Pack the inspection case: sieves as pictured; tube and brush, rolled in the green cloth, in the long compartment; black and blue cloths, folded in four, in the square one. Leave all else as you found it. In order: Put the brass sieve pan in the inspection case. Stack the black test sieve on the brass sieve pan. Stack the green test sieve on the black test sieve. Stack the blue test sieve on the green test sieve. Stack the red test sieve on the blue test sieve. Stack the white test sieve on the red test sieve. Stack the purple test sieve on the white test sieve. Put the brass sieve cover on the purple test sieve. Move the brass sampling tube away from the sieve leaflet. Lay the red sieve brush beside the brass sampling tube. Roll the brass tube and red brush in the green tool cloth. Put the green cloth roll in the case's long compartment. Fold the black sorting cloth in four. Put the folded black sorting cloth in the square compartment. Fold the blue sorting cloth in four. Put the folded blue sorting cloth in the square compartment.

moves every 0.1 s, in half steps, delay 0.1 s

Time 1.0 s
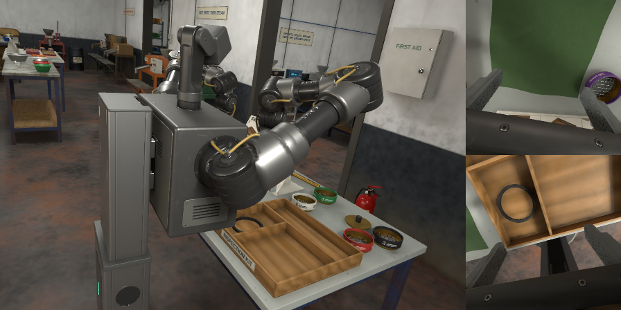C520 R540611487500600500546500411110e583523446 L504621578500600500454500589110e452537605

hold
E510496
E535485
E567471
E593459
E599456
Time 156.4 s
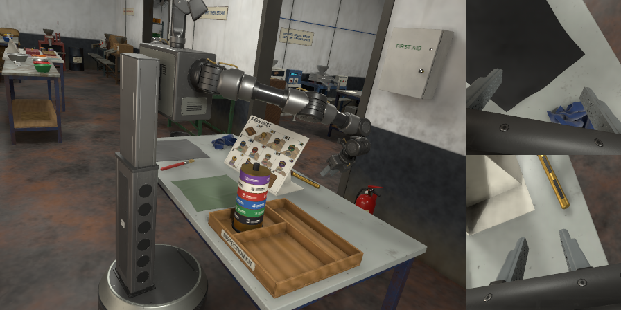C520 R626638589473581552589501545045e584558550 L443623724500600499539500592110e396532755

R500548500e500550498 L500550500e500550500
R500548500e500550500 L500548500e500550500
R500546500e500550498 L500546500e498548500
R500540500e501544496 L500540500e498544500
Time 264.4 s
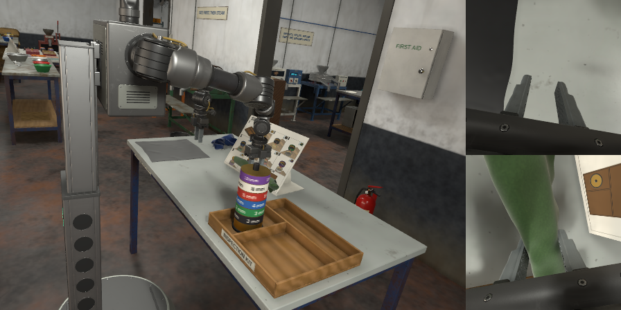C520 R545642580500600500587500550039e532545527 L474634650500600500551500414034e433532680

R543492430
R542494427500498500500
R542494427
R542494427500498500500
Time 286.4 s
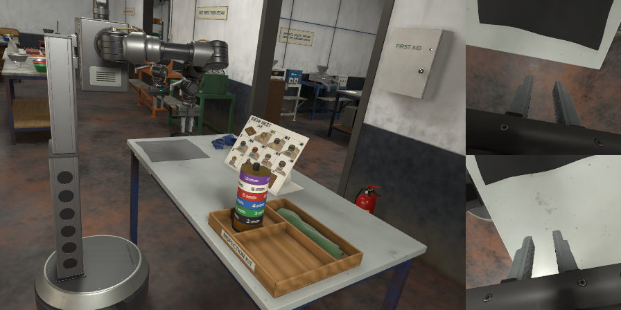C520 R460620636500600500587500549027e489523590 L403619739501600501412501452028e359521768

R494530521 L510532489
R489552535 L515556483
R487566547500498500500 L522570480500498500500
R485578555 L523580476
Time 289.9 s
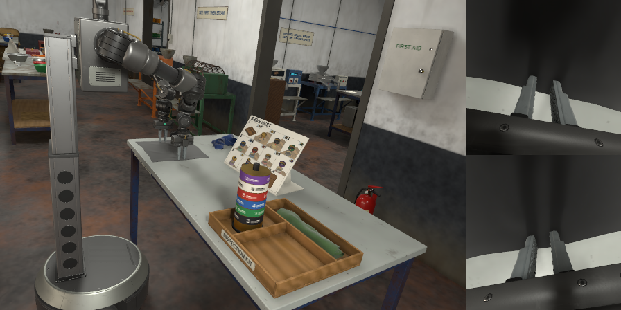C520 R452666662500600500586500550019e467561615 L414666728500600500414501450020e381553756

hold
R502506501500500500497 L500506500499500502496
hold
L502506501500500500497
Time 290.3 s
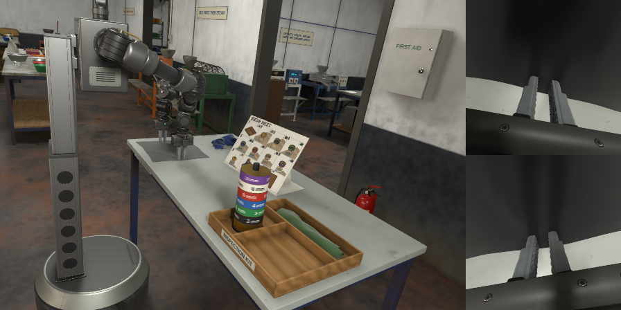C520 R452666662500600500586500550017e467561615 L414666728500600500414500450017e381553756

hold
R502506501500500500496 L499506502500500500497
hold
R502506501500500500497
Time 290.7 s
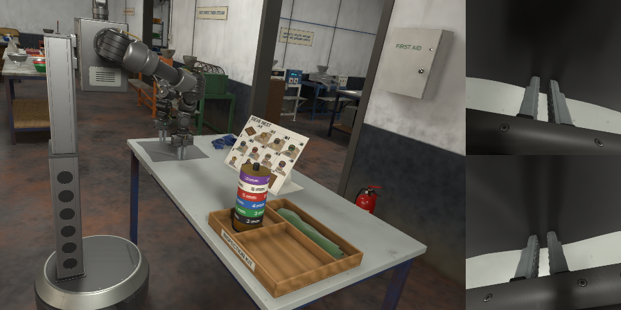C520 R452666662500600500586500550013e467561615 L414666728500600500414500450012e381553756

hold
R503506499500500500497 L501506503500500500496
hold
L501506503500500500497
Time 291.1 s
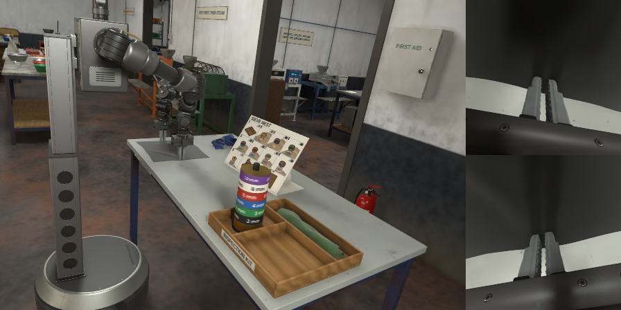C520 R452666662500600500586500550008e467561615 L414666728500600500413500450008e381553756

hold
R500506500500500500495
hold
hold
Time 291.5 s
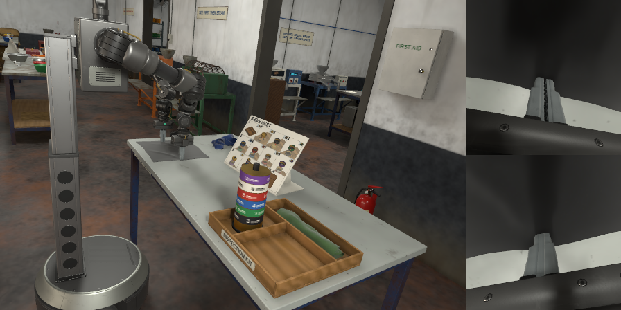C520 R452666662500600501586499550000e467561614 L414666728500600500413500450001e381553756

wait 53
R500500500500500500510
R502494501500500500530
R502492501
R502490501500500500540
R500494500499500502537
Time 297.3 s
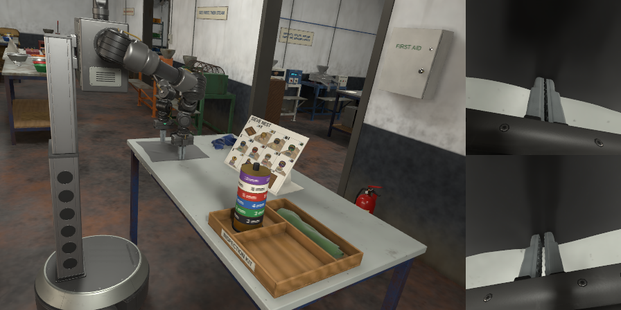C520 R452665662500600501586499550021e468560614 L414666728500600500413500450001e381553756

L500506500
hold
hold
R500504500
R500508500
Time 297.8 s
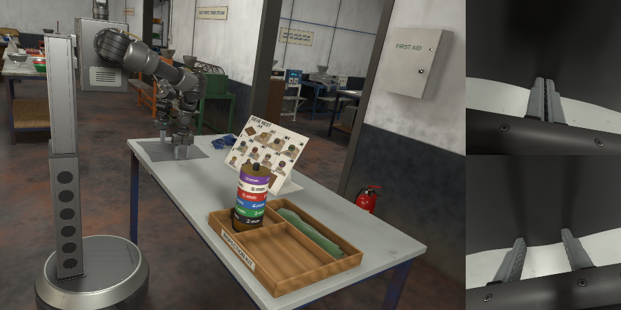C520 R452665662500600500587500550050e468560614 L414666728500600500413500450001e381553756

R500510500
R500510500
hold
R502506501
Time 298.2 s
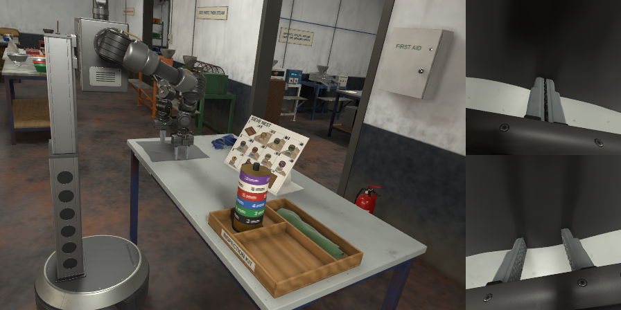C520 R452666661500600500587500550050e467561614 L414666728500600500413500450001e381553756

hold
hold
hold
R502504501500500500496
hold
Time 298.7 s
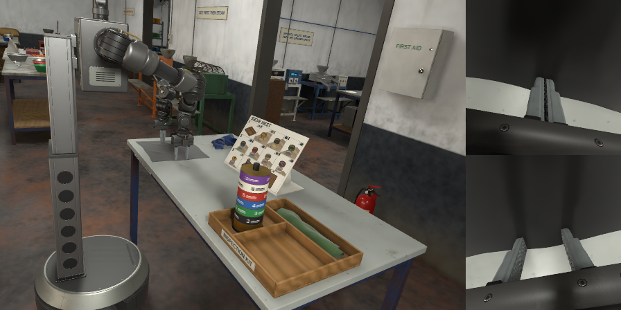C520 R452666662500600500586500550050e467561614 L414666728500600500413500450001e381553756

hold
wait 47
R500504500500500500496
hold
hold
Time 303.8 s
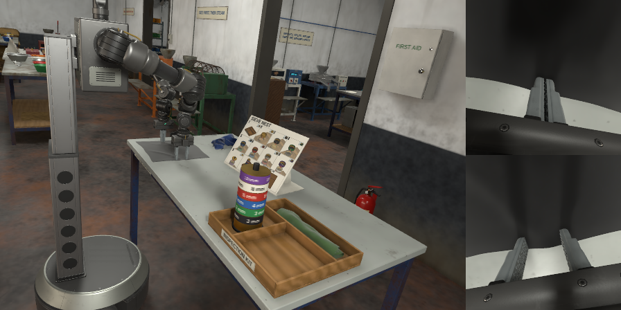C520 R452666662500600500586500550046e467561614 L414666728500600500413500450001e381553756

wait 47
R502504501500500500496
hold
hold
R500504500500500500497
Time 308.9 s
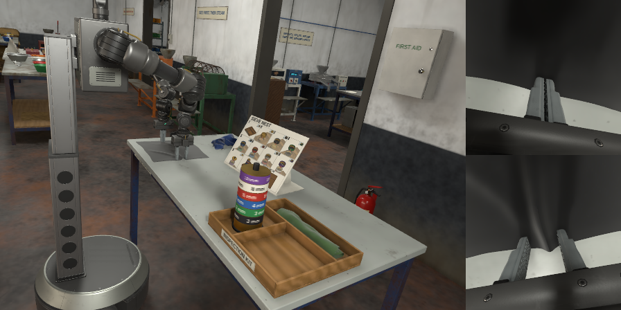C520 R452666662500600500586500550039e467561614 L414666728500600500413500450001e381553756

hold
hold
R502504501500500500497
hold
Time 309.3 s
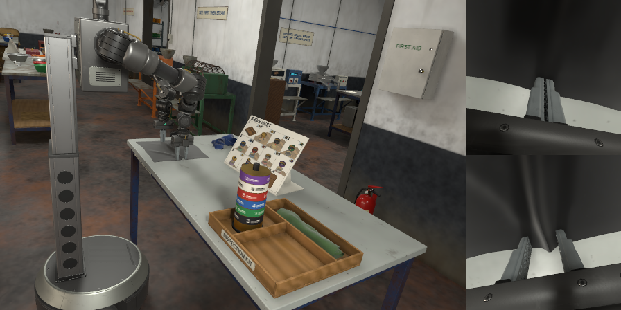C520 R452666662500600500586500550033e467561614 L414666728500600500413500450001e381553756

R502504501500500500497
hold
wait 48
R500504500500500500496
hold
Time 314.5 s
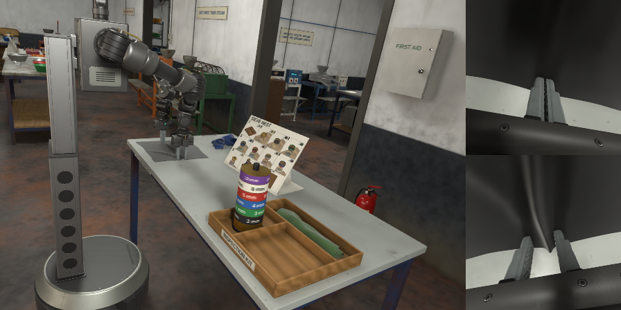C520 R452666662500600500586500550031e467561614 L414666728500600500413500450001e381553756

hold
R502504501500500500497
hold
hold
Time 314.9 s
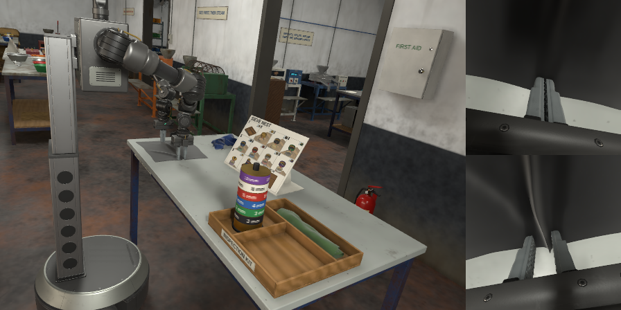C520 R452666662500600500586500550024e467561614 L414666728500600500413500450001e381553756

R502504501500500500497
hold
hold
hold
R502502501500500500496
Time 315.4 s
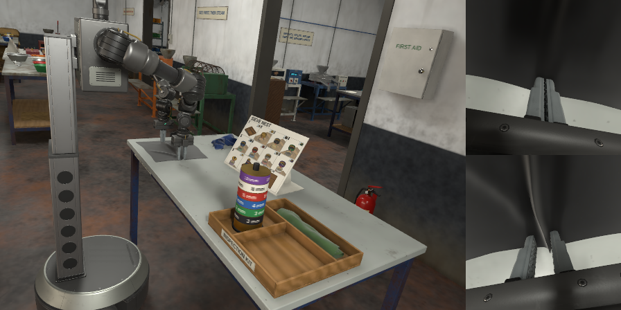C520 R452666662500600500586500551021e467561614 L414666728500600500413500450001e381553756

R502502501500500500490
R504500502
R504500502500500500497
R505500503
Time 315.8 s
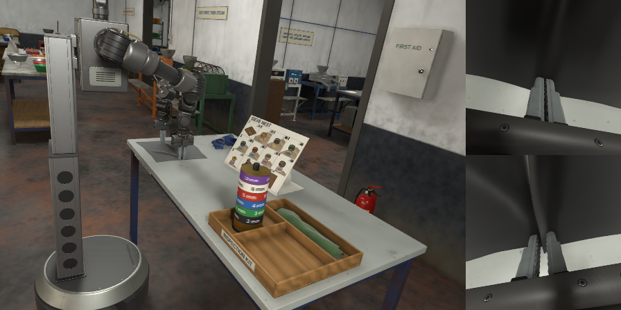C520 R453666662500600500586500551006e467561614 L414666728500600500413500450001e381553756

R505500503500500500495
hold
R504500502
hold
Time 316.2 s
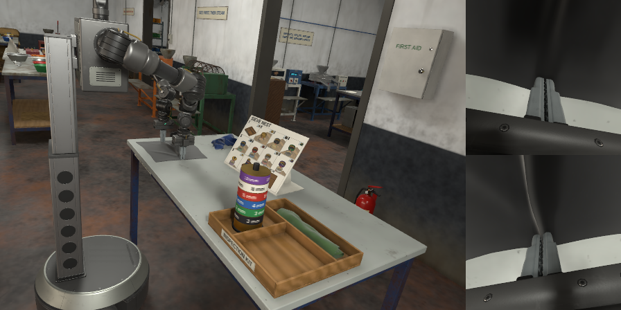C520 R453666662500600500586500551003e467561615 L414666728500600500413500450001e381553756

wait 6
R501502503
hold
hold
hold
R502494501500498500500 L500494500500498500500
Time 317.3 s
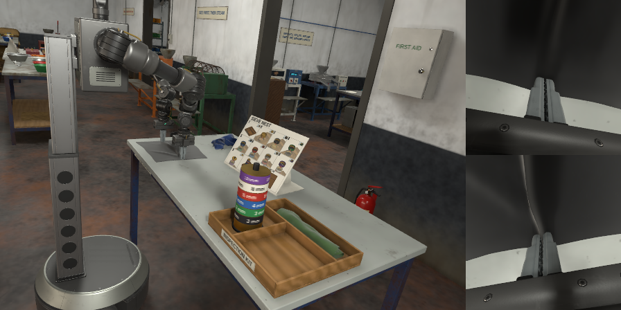C520 R454666662500600500586500551003e467561615 L414666728500600500413500450001e381553756

R502484501 L499482502500496500500
R502472501500498500500 L499468502
R498466499 L500460500
R498456499 L501450498
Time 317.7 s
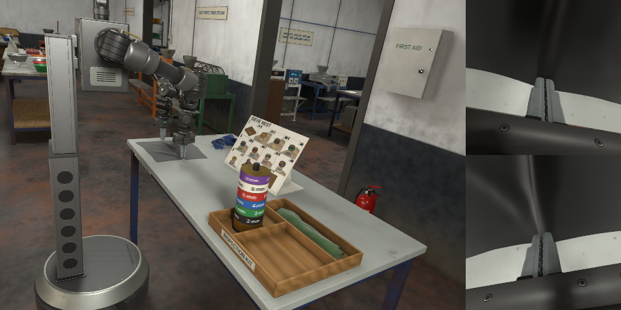C520 R454662663500600500586500552003e469558614 L414661728500600500414500448001e380550758

R498446499 L500442500
R501438498 L500436500
R500436500e518452500 L501432498
R500436500 L500432500
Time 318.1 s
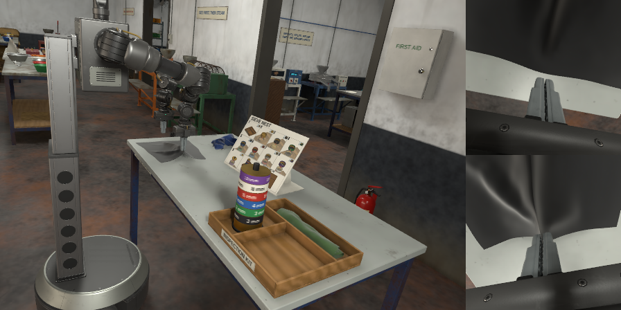C520 R454651663500600501586500552003e472550613 L414649728500600500414501448001e378542760

R500434500 L502430501e495450511
R502434501 L502432501e495452509
R504436500 L503432499e496452507
R511434501500498500500 L505434498499498502500e497454505
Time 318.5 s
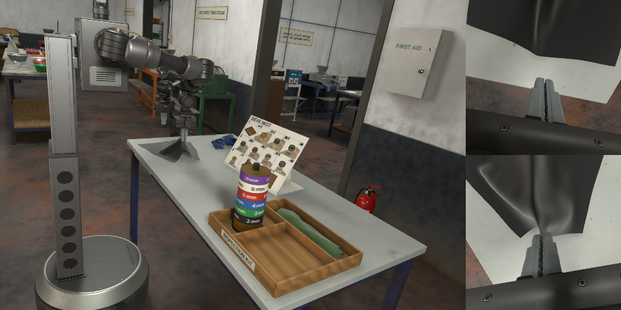C520 R454638663500600501586500552003e475541613 L414636728501600500414501448001e377533762

R517436502498494499500 L506434496499494502500e501452503
R528440503500492500500 L511442492500492500500e504462500
R538446504499488502500 L513446487500488500500
R551454506499486502500 L520456483500486500500
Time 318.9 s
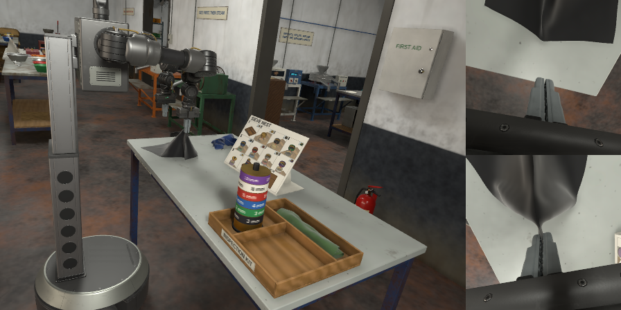C520 R459626663500600500583500556003e478532611 L416624727501600500417500444001e377525763

R559464508500484500500 L524464479500484500500
R564478506500484500500 L529476479500484500500
R569486506500482500500 L534486477499484502500
R569492506500484500500 L538492479499484502500
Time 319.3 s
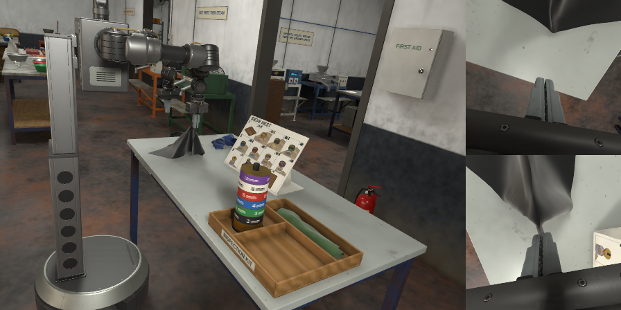C520 R469621664500600500577500563003e479528610 L420619723501600500423500436001e381522761

R569494506501484498500 L539494477500484500500
R567496505501486498500 L539496480500486500500
R567496505501486498500 L540496478500486500500
R567496505500486500500 L541496476500486500500
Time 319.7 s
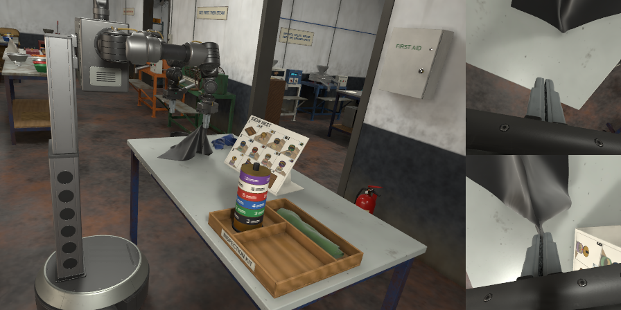C520 R484620666500600500569500572003e479526610 L429618718500600500431500428001e390522756

R568496508500484500500 L541498476500484500500
R569498510501484498500 L541500476500484500500
R569502510501484498500 L539500477500484500500
R559504512500484500500 L535502480501486498500
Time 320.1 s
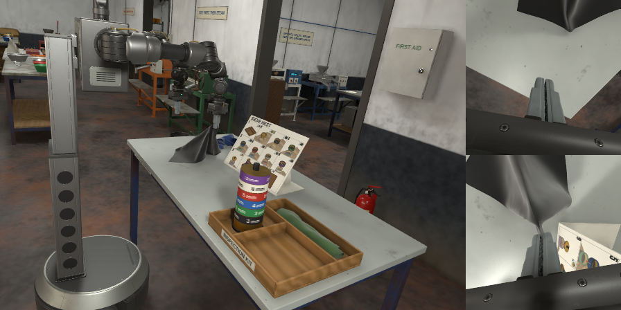C520 R498619667500600500561500579003e476526614 L437618714500600500439500421001e397522751

R548506511500486500500 L529506483501488498500
R534510508501490498500 L520512488500490500500
R522512505499494497500 L511512492500492500500
R512510504 L504508496
